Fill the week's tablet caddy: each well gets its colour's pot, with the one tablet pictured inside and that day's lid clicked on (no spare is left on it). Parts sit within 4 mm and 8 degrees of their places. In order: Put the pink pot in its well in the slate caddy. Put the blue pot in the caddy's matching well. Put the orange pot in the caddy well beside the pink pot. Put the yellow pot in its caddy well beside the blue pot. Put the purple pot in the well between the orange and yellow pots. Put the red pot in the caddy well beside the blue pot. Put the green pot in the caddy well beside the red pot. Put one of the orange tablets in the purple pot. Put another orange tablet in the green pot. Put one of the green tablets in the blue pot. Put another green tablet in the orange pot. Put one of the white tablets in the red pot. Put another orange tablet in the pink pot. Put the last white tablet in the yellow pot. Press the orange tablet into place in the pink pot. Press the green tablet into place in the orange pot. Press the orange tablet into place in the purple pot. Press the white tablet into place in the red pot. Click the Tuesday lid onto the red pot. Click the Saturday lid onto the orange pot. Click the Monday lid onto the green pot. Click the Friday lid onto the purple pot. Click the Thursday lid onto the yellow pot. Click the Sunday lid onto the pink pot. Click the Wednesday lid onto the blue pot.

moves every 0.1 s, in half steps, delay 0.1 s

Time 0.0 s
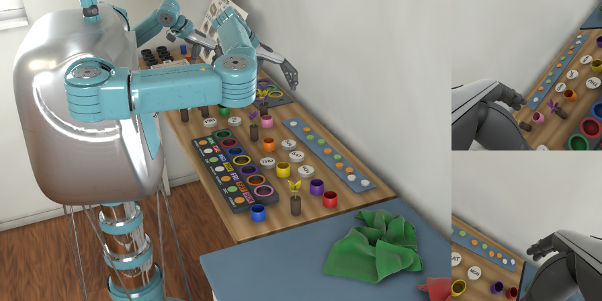C532 R521661595500600500600500509096t515488623i521606624m504606625e497620520 L475675669500600500400500491096t515512623i521394624m504394625e389662682

hold
B500502504
B501506513
B503511525
B504516538
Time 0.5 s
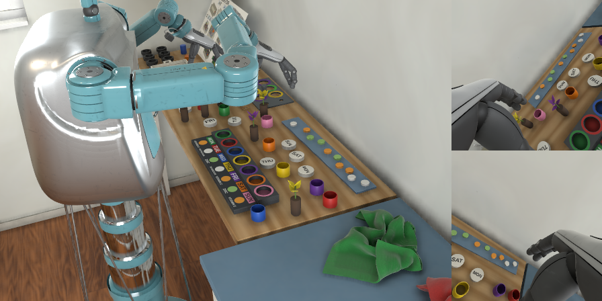C532 R520660602500600500599500513096t515488623i521606624m504606625e499620526 L471675673500600500401500487096t515512623i521394624m504394625e385662684

B504521549
B504525558
B505529565
B505531571
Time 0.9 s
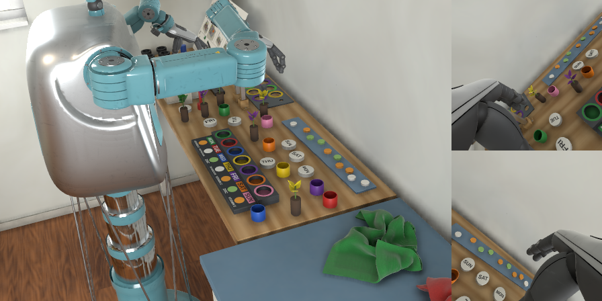C532 R512660632500600500595500530096t515488623i521606624m504606625e505620553 L452675694500600500405500470096t515512623i521394624m504394625e365662689

B505532574
B505532575
B505532573
B505530569
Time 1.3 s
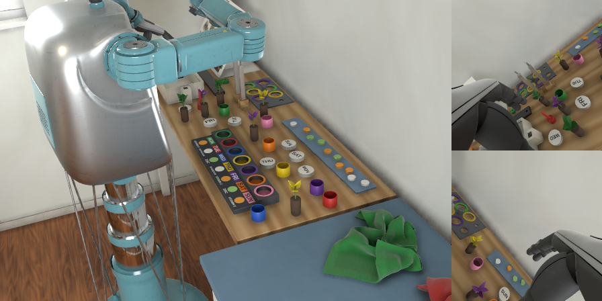C532 R494661669500600500586500551096t515488623i521606624m504606625e505620591 L421675716500600500414500449096t515512623i521394624m504394625e338662691

B505527563
B504524556
B503520546
B503515535
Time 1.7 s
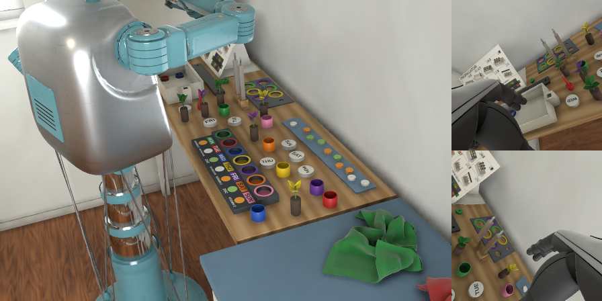C532 R475661694500600500576500565096t515488623i521606624m504606625e500620618 L395675727500600500424500435096t515512623i521394624m504394625e318662688

B502509523
B501504510
hold
hold
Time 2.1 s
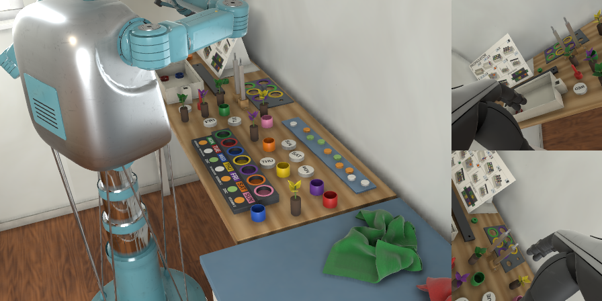C532 R470660699500600500573500569096t515488623i521606624m504606625e498620625 L389675729500600500427500431096t515512623i521394624m504394625e313662687

hold
hold
R527504496500502500500t500501501i500499501m500498500
R556508489t500507501i500493501m500493500
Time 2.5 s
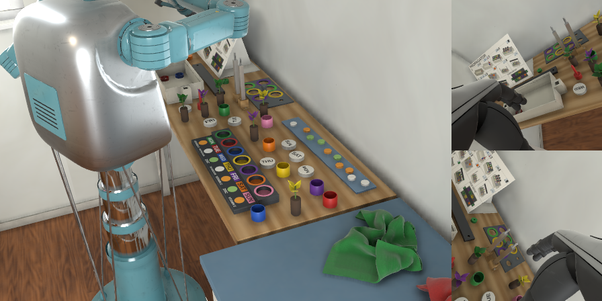C532 R472661699500600500573500568096t515488623i521605624m504606625e499620624 L389675729500600500427500432096t515512623i521394624m504394625e313662687

R582516486500504500500t500511501i500488501m500488500
R594526487500506500500t500515501i500486501m500488500
R597540486500506500500t500513500i500488500m500488500
R595550485500506500500t500512500i500489500m500488500
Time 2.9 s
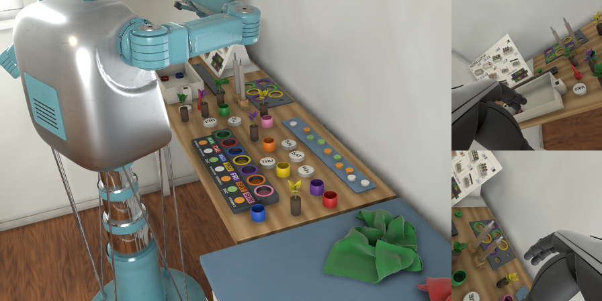C532 R491666696500600500576500566073t515503624i521590626m504592625e507624615 L389675729500600500427500432096t515512623i521394624m504394625e313662687

R589560486500506500500t500506500i500490500m500488500e525524459
R581568487500506500500t500507500i500496500m500495500e519524465
R571578488500506500500t500501500i500501500e512532472
R564586491t500511499i500495499m500498499e506540477
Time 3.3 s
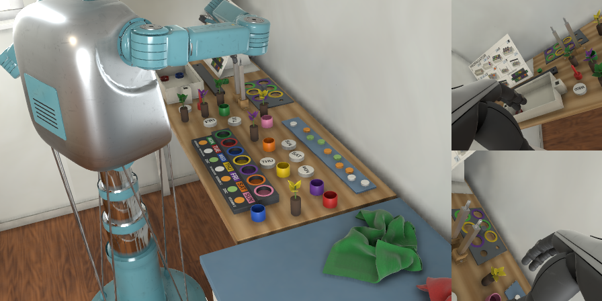C532 R509681693499600500578501562056t515511624i521582626m504583625e511630607 L389675729500600500427500432096t515512623i521394624m504394625e313662687

R554592491501504498500t500501500i500498500m500497500e498542484
R546598493501506498500t500509500i500493500m500496500e492544490
R535600495501506498500t500498500i500501500m500499500e484546499
R527604496500506500500t500498500e478548504
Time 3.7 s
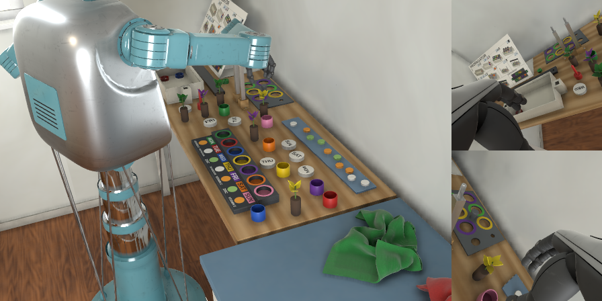C532 R519702692500600500581500559046t515517624i521578625m504580625e509639605 L389675729500600500427500432096t515512623i521394624m504394625e313662687

R519604496500506500500m500501500e473548508
R514604497501506498500e467548514
R508588498503504499500
R503568499502504501500
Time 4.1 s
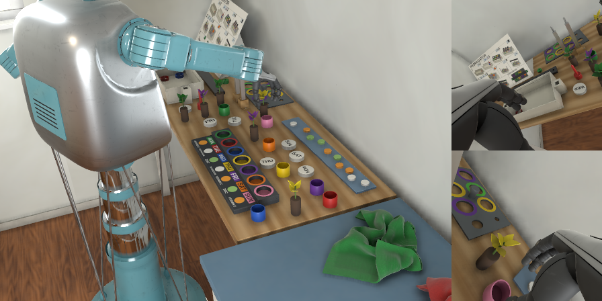C532 R522723691500600500583500556052t515514624i521580625m504580625e503649608 L389675729500600500427500432096t515512623i521394624m504394625e313662687

R500536500
R500512500
hold
hold
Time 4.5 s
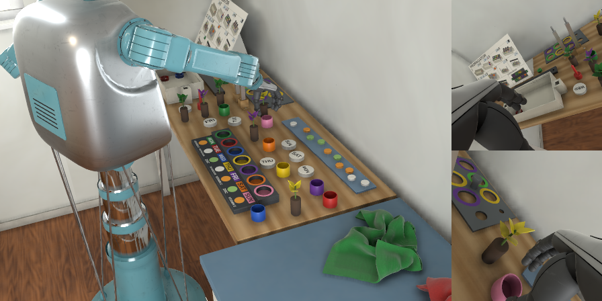C532 R522728691499600500583500555052t515514624i521580625m504580625e500652609 L389675729500600500427500432096t515512623i521394624m504394625e313662687

R499518502
R500538500t500503500i500497500m500497500
R500540500t500505500i500495500m500495500
R500528500t500505500
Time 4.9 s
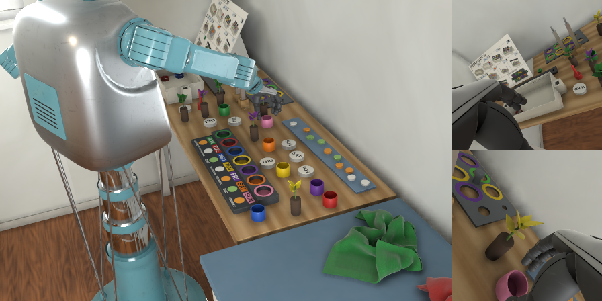C532 R522734691499600500583501555047t515516624i521578625m504578625e497654611 L389675729500600500427500432096t515512623i521394624m504394625e313662687

R500516500499500497500t500505500i500495500m500495500
Rt500504500i500495500m500495500
R500500500500500500500t500504500
Rt500504500i500496500m500495500
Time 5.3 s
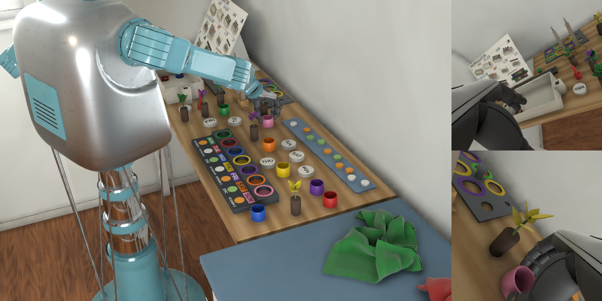C532 R522736691500600500583500555038t515520624i521573625m504573625e495655612 L389675729500600500427500432096t515512623i521394624m504394625e313662687

Rt500499500i500500501m499500500
R503496499t500504500i500498500m500499500
R509478497t500508498i500496499m500498499
R518458488500498500500t501511498i500494498
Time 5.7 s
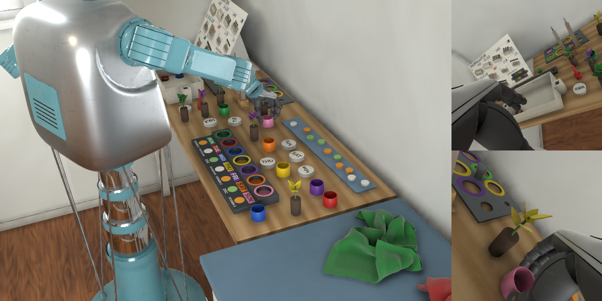C532 R523734691500600500583500555036t515521625i521572626m504572625e497655611 L389675729500600500427500432096t515512623i521394624m504394625e313662687

R527444468500496500500m500497499e560468451
R532442442500494500500t501510498i500493499m500495499e570464429
R531450419500494500500e567468408
R521458405500494500500e558472397
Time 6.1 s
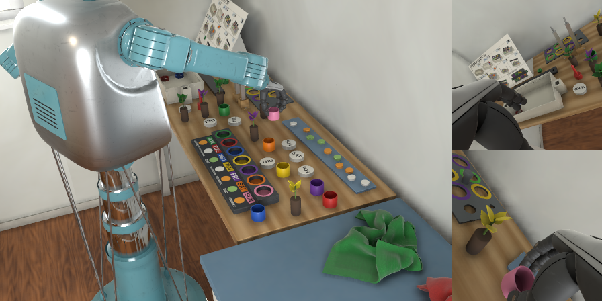C532 R529722680501600500581499558035t515522624i521571625m504572625e510648596 L389675729500600500427500432096t515512623i521394624m504394625e313662687

R512468397499494502500e547474392
R509474395499492502500e537474392
R506480392499492502500e525476392
R499486391499494502500e516476392
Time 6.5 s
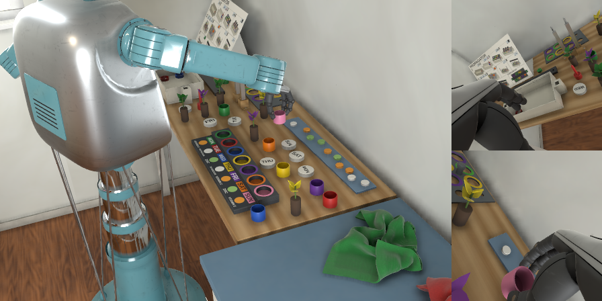C532 R531716657501600500578499562035t515521624i522571625m504572625e518643573 L389675729500600500427500432096t515512623i521394624m504394625e313662687

R495490390499494502500e506474395
R492492391499494502500
R491494392500494500500
R488500393500492500500
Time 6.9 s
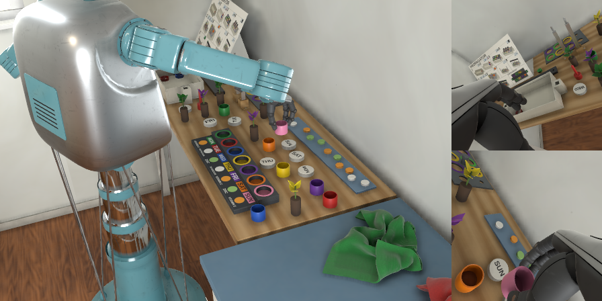C532 R530714634500600501575499566035t515521624i522571625m504571625e518637550 L389675729500600500427500432096t515512623i521394624m504394625e313662687

R487502392
R486504393499494502500
R481508393499492502500
R477512395
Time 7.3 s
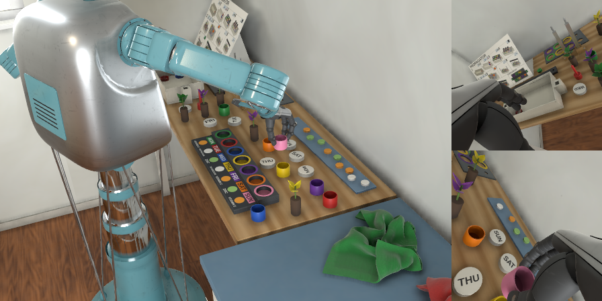C532 R526715611500600500572500570035t515521624i522571625m504572625e511630530 L389675729500600500427500432096t515512623i521394624m504394625e313662687

R473516397500494500500
R469520399500492500500
R462528404499494502500
R455536416499494502500
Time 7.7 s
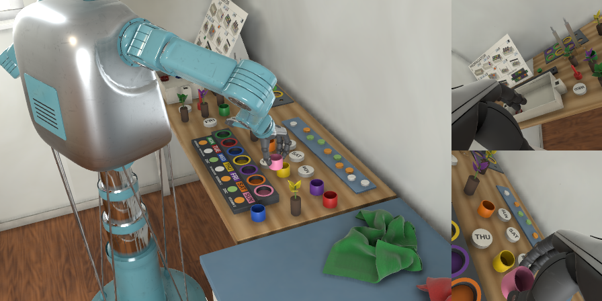C532 R519719589500600500568500573035t515521624i522571625m504571625e503622517 L389675729500600500427500432096t515512623i521394624m504394625e313662687

R455540442
R461538469498496499500
R476524489
hold
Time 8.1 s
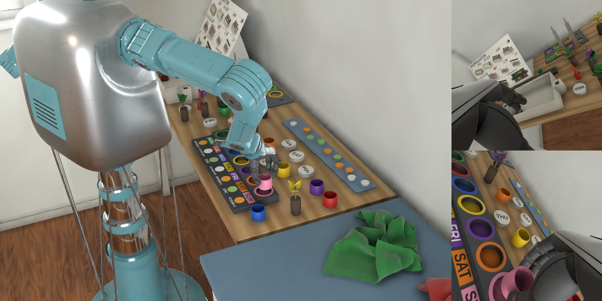C532 R511726581500600500566500575035t515521624i522571625m504571625e502623516 L389675729500600500427500432096t515512623i521394624m504394625e313662687

hold
R500500500
hold
R500504500
R499508497
R499510497
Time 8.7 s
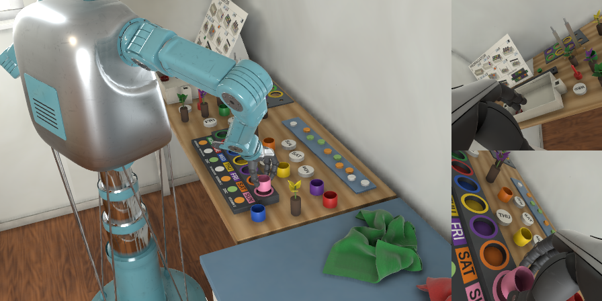C532 R511727581500600500566500575035t515521624i522571625m504571625e502623516 L389675729500600500427500432096t515512623i521394624m504394625e313662687

R500510500
R499510502
R500512500
R500512500
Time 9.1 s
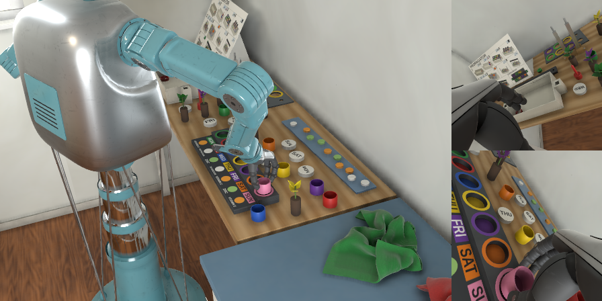C532 R511729581500600500566500575035t515521624i522571625m504571625e503625517 L389675729500600500427500432096t515512623i521394624m504394625e313662687

R500512500
R500510500
R500506500
hold
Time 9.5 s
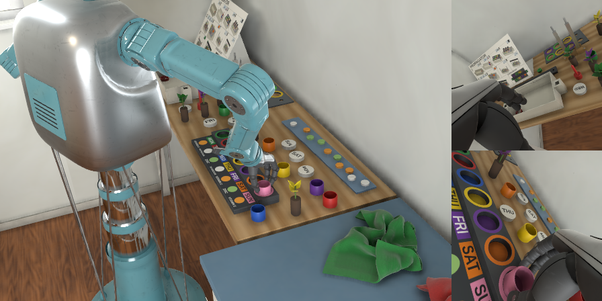C532 R511732581500600500566500575035t515521624i522571625m504571625e503626518 L389675729500600500427500432096t515512623i521394624m504394625e313662687

hold
R500502500t500508499i499495499m501496499
Rt500503500i500498500m500499500
Rt500499500i500501500m500501500
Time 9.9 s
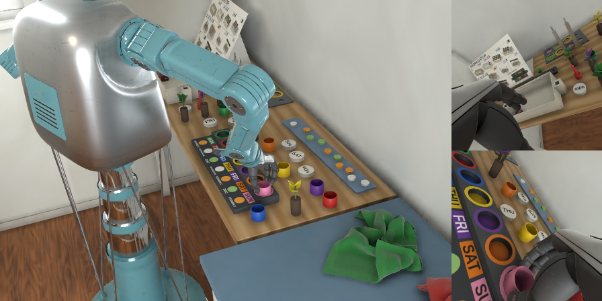C532 R511732581500600500566500575037t515520624i521572626m504572625e503627518 L389675729500600500427500432096t515512623i521394624m504394625e313662687

Rt500499500i500502500m500502500
Rt500498500i500502500m500502500
R500498500t500498500i500503500m500503500
R500474500t500496500i500504500m500504500
R501448498t500497500i500505500m500504500
R498440492502506501500i500503500
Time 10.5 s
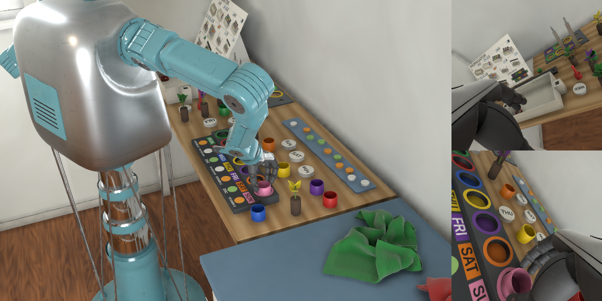C532 R511726580500600499566500575045t515516624i521576626m504577625e502623516 L389675729500600500427500432096t515512623i521394624m504394625e313662687

R495446479502512501500t500499500i500502500m500502500
R491464453500522500500t500497500i500503500m500503500e468462469
R485484427500530500500
R480508419500534500500
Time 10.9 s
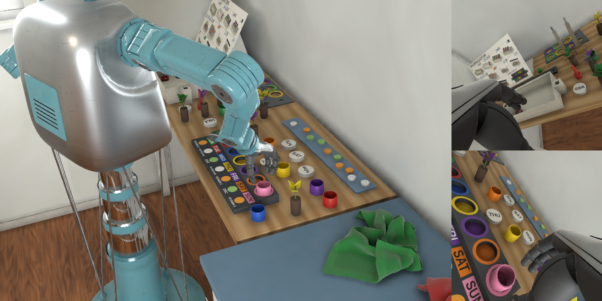C532 R509718571500600500577500564050t515514624i521580626m504580625e495614509 L389675729500600500427500431096t515512623i521394624m504394625e313662687

R481528422500534500500
R488542443500530500500
R494546467500522500500
R497532486500512500500
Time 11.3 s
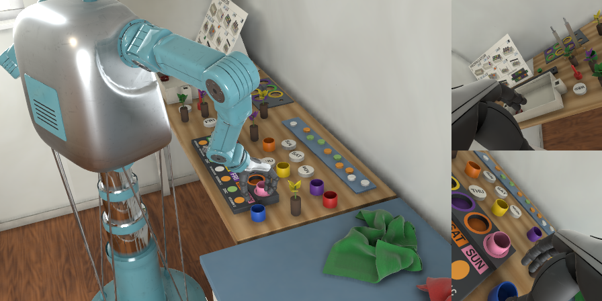C532 R506726559500600501589500546052t515513624i521580626m504580625e496617510 L389675729500600500427500432096t515512623i521394624m504394625e313662687

hold
hold
R500500500
R500504500
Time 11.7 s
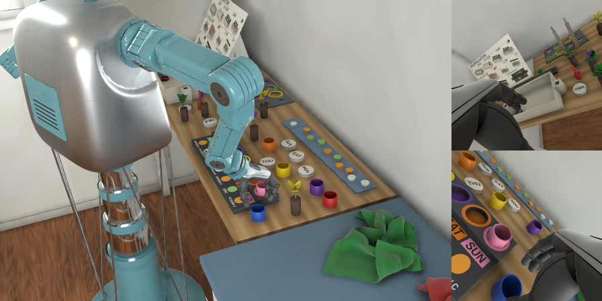C532 R506728558500600501590500544052t515513624i521580626m504580625e497618511 L389675729500600500427500432096t515512623i521394624m504394625e313662687

R500520500
R499538502t500504500i500497500m500497500
R499538502t500506500i500495500m500495500
R500530500i500495500m500495500
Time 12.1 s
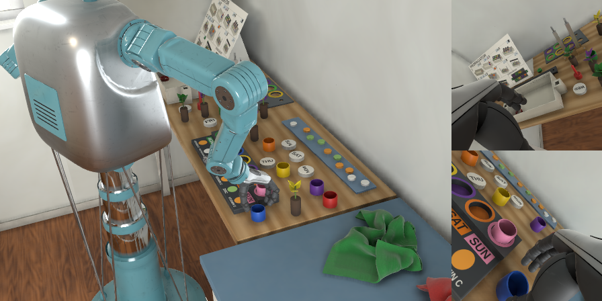C532 R506734558500600501590500544047t515516624i521578626m504578625e500623514 L389675729500600500427500432096t515512623i521394624m504394625e313662687

R500516500t500505500i500495500m500495500
Rt500504500i500494500m500495500
R500500500t500504500i500494500m500495500
Rt500499500i500494500m500499500
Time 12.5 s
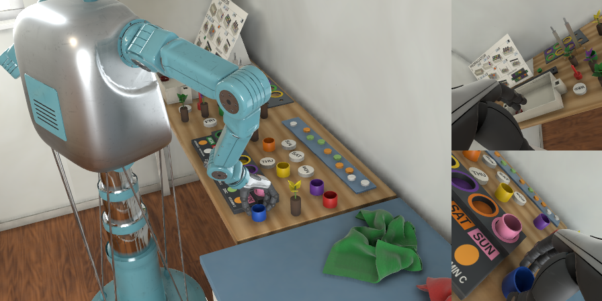C532 R506736558500600500590500544037t515520625i521572626m504573626e501625515 L389675729500600500427500432096t515512623i521394624m504394625e313662687

Rt500501500i500499500m500499500
R500496500t500506499i499497499m500498499
R500476500t501511498i499496499m500497499
R502452501t501507499i500497499m500498499
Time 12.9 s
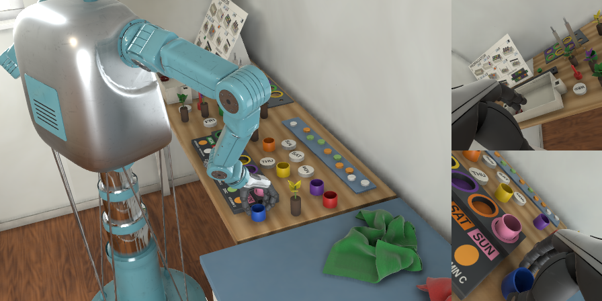C532 R506734558500600500590500544036t515520624i521570625m504572625e500623514 L389675729500600500427500432096t515512623i521394624m504394625e313662687

R499444509t500507499m500498499
R494448523i500496499m500497499
R491458552500498500500
R488468579500496500500
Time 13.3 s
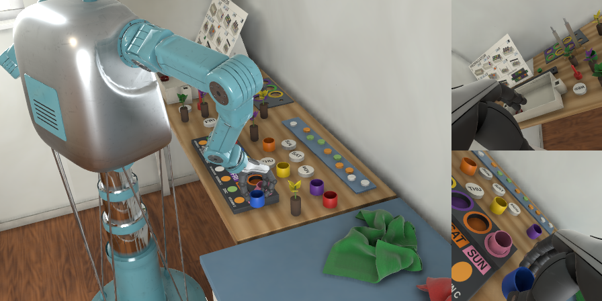C532 R505723564500600500589500545035t515521624i521570625m504572625e497617511 L389675729500600500427500432096t515512623i521394624m504394625e313662687

R484478595500496500500
R482484601500496500500
R482488601500494500500
R483492602500494500500t500509498i500495499
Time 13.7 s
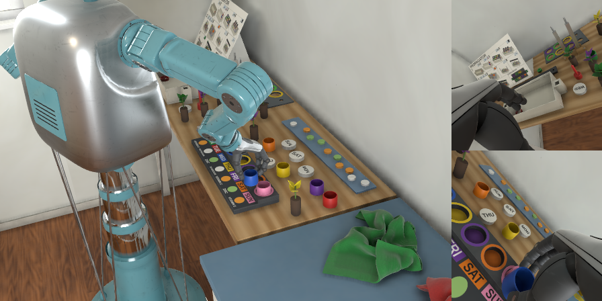C532 R501719585500600500588500548035t515521624i521570625m504572625e504627519 L389675729500600500427500432096t515512623i521394624m504394625e313662687

R483496602500496500500t500510498i500494499e542562580
R481498603500496500500t500508498i500495499
R482502601500496500500t500507499
R482506601500496500500t500508499
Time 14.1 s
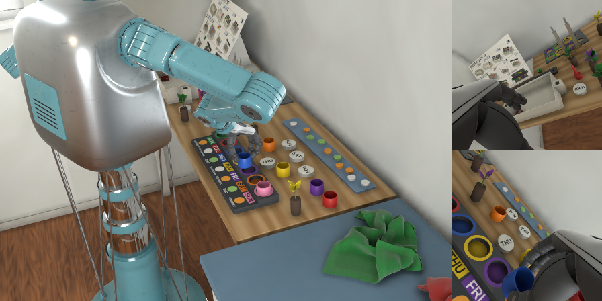C532 R497719607500600500586500551035t515521624i521570625m504572625e512641537 L389675729500600500427500432096t515512623i521394624m504394625e313662687

R483506602500496500500t500506499i499496499
R483510602500494500500e511540602
R483516600e505534600
R483522592503496499500t500508499
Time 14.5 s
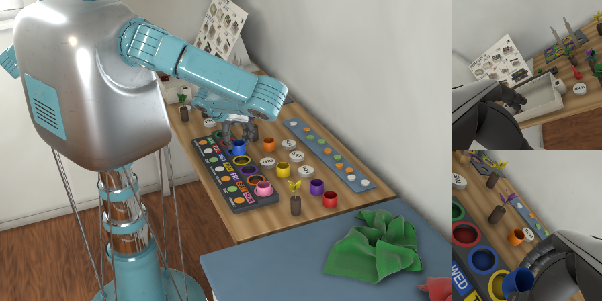C532 R494721628500600499585500553035t515521624i521570625m504572625e514650559 L389675729500600500427500432096t515512623i521394624m504394625e313662687

R488528571503496499500i500495499
R492532548t501510498
R496520524500498500500i500494499m501496499
Rt500508498i500495499m501497499
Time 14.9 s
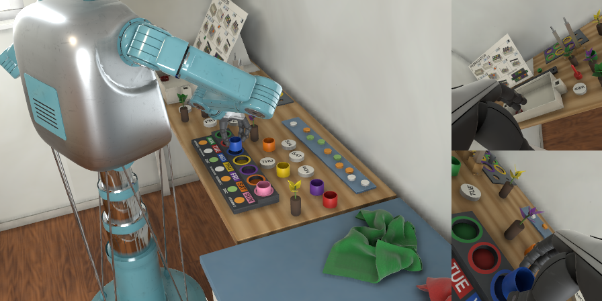C532 R492727640500600500583500555035t515521624i521570625m504572625e512656569 L389675729500600500427500432096t515512623i521394624m504394625e313662687

Rt500506499i500496499
R501500498
hold
Rt500507499m500498500
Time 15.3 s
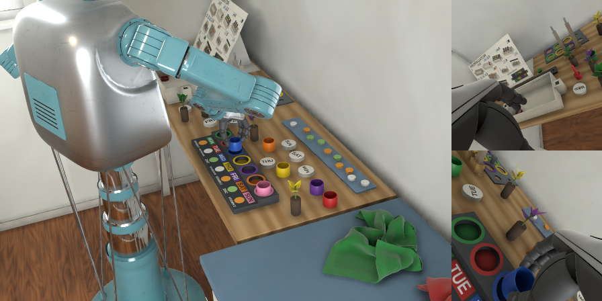C532 R492727640500600500583500555035t515521624i521570625m504572625e512656569 L389675729500600500427500432096t515512623i521394624m504394625e313662687

hold
R501502498
hold
R501500498
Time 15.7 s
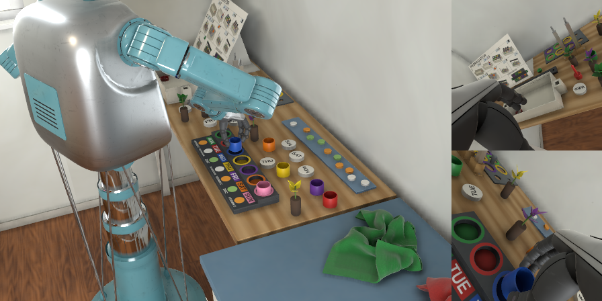C532 R492727640500600500583500555035t515521624i521570625m504572625e512656569 L389675729500600500427500432096t515512623i521394624m504394625e313662687

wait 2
R499502502497500498500
R496504502493500495500
R494508501493500495500
R497510501
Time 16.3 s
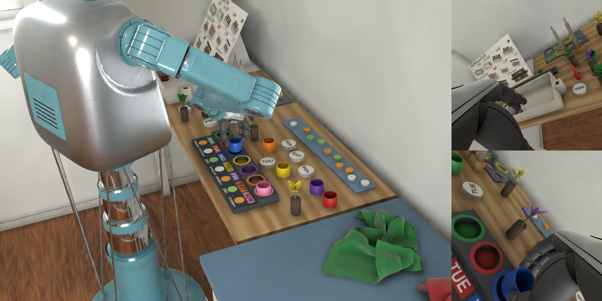C532 R492727640502600497583500555035t515521624i521570625m504572625e511657571 L389675729500600500427500432096t515512623i521394624m504394625e313662687

R500512500498500499500
R500512500
R500512500
R500512500
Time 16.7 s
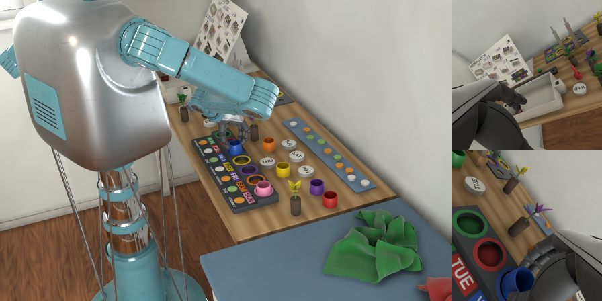C532 R492730640503600496583500555035t515521624i521570625m504572625e510658572 L389675729500600500427500432096t515512623i521394624m504394625e313662687

R501514498t500508499i500495499m500497499
R502496497t500510499i500494499m500496499
hold
hold
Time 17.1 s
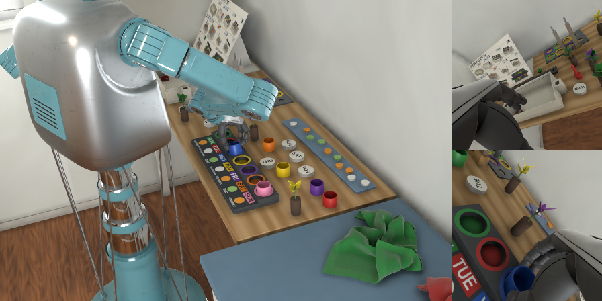C532 R492730640503600496583500555035t516521624i522570625m504572625e510658571 L389675729500600500427500432096t515512623i521394624m504394625e313662687

Rt499509498
hold
hold
R501488498t499506499i499496500m500497499
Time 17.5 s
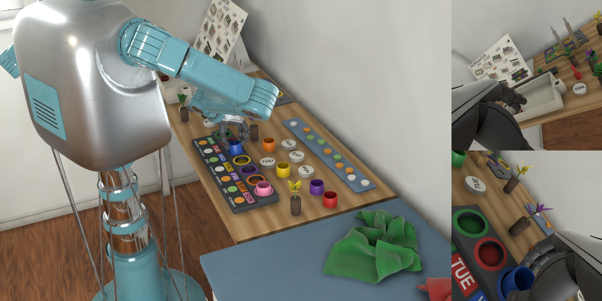C532 R492730640503600496583500555035t516521624i522570625m504572625e510658571 L389675729500600500427500432096t515512623i521394624m504394625e313662687

R501478498
R500482500
Ri500496499
hold
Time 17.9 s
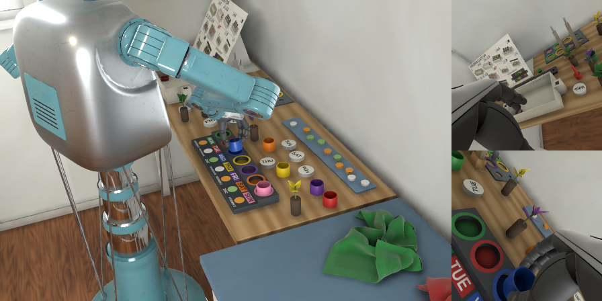C532 R492727639503600496583500555035t515521624i521570626m504572625e511657571 L389675729500600500427500432096t515512623i521394624m504394625e313662687

hold
hold
R499500502
hold
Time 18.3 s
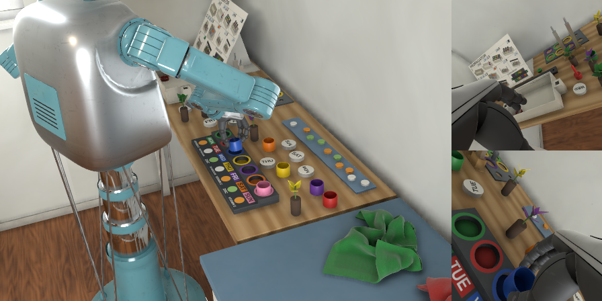C532 R492727640503600496583500555035t515521624i521570625m504572625e511657571 L389675729500600500427500432096t515512623i521394624m504394625e313662687

R499500502
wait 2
R500500500502500501500
R501502498507500507500
R502504497514500512500
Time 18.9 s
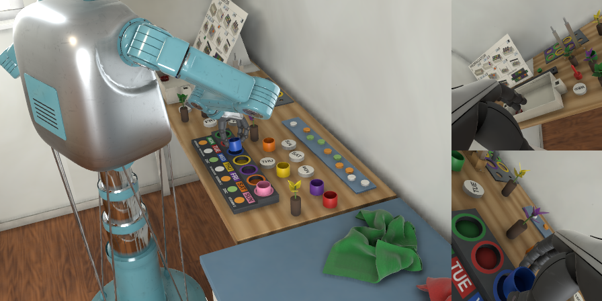C532 R491727640502600497583500555035t515521624i521570625m504572625e511657570 L389675729500600500427500432096t515512623i521394624m504394625e313662687

R502504497518500512500
R502504497518500512500
R499506497512500508500
R498510499t501507499
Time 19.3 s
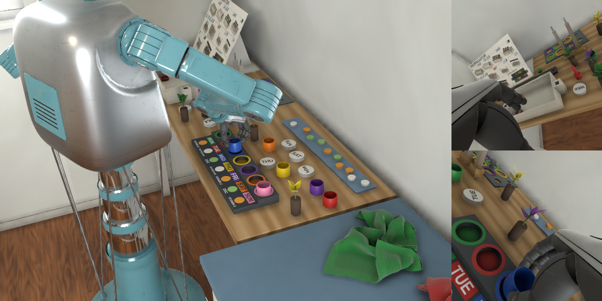C532 R492728640493599509583501555035t515521624i521570625m504572625e511656563 L389675729500600500427500432096t515512623i521394624m504394625e313662687

R500512500
R500512500
R500512500
R500512500e501500506
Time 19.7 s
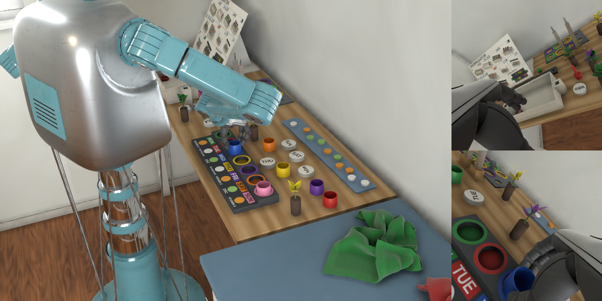C532 R491730640493599510583501556035t515521624i521570625m504572625e511657563 L389675729500600500427500432096t515512623i521394624m504394625e313662687

R500510500
hold
hold
hold
